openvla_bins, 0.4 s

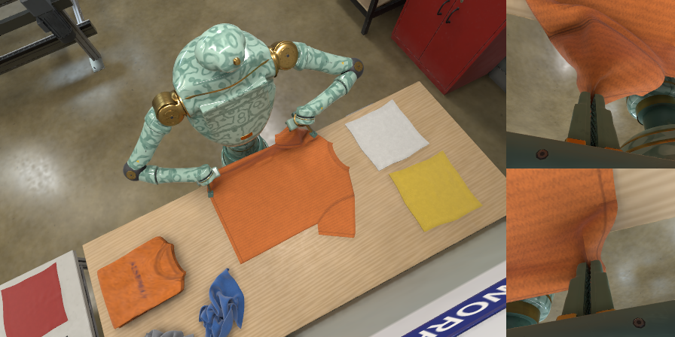R -213 45 1412, -5 9 100, -90 43 -8, 3. L 198 -205 1361, -6 5 100, -90 44 -8, 4. Base. Camera 2189, -9 -36 -93

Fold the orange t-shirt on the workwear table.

130 132 128 131 126 129 2 131 134 127 130 127 128 0 128 128 128
